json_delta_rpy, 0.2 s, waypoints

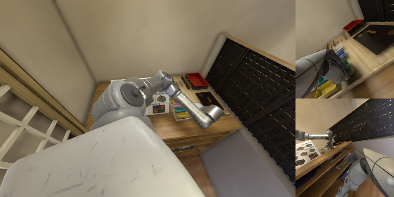R 139 -166 56, 0 85 -52, 99 8 14, 104, tips 9 -10 133, 25 112 135, 6 113 135, -11 113 131. L 603 301 35, 3 8 -100, -31 -95 -9, 0, tips 17 -42 135, 25 -57 134, 6 -56 133, -11 -43 71. Base. Head 64 48. Camera 86 71 695, 29 60 -75, 90 -43 0

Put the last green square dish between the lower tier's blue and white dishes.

{"right": {"position": {"x": 0.0, "y": -0.1, "z": 0.0}, "thumb": {"thumb_x": 0.0, "thumb_y": 0.1, "thumb_z": 0.0}, "index": {"index_x": 0.1, "index_y": -0.1, "index_z": 0.0}, "middle": {"middle_x": 0.1, "middle_y": 0.0, "middle_z": 0.0}, "ring": {"ring_x": 0.0, "ring_y": -0.1, "ring_z": 0.0}}, "left": {"position": {"x": -0.2, "y": 0.1, "z": 3.5}, "thumb": {"thumb_x": 1.9, "thumb_y": -12.6, "thumb_z": -4.0}, "index": {"index_x": -1.4, "index_y": 5.9, "index_z": -2.5}, "middle": {"middle_x": -0.2, "middle_y": 6.8, "middle_z": -3.9}, "ring": {"ring_x": 0.0, "ring_y": 0.0, "ring_z": -0.1}}, "base": {"forward": -0.1, "left": 0.1, "turn_left": 0.0}}
